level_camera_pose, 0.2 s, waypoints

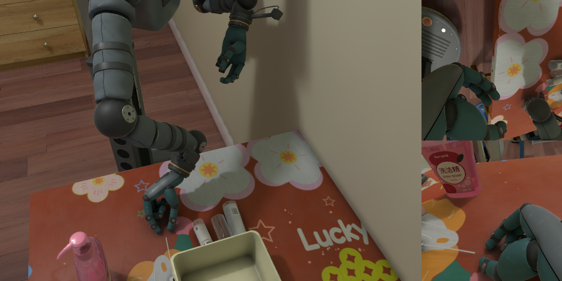R -114 797 459, 14 70 -71, -99 2 -17, 6, tips 15 31 124, 16 60 125, 6 44 74, -10 40 66, -22 39 59. L 40 604 824, -48 14 -87, -19 -98 -5, 30, tips 15 -25 124, 23 -69 125, 6 -69 125, -10 -40 66, -21 -39 60. Camera 1490, 0 73 69, 100 0 0
R472699365514570429401502483006t500500500i500500500m500500500r500500500l500500500 L510651456452514413481402495030t500500500i500500500m500500500r500500500l500500500

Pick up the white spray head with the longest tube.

R472698363514570429401502483010t499497500i500504500l500500499 L510651456452514413481402495029i500500501
